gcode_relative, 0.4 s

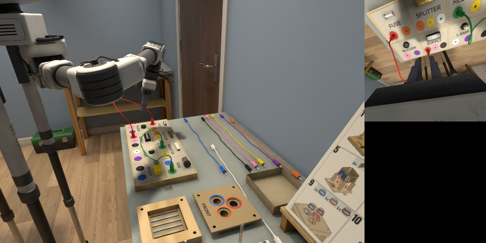R 538 -1 951, -28 1 -96, -7 -100 1, 23. Base. Camera 455 -869 1285, 25 87 -43, 96 -28 -3

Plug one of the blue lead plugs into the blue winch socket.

G91 G1 X31.1 Y14.5 Z12.4 A-0.3 B-9.2 C12.9 S22.7
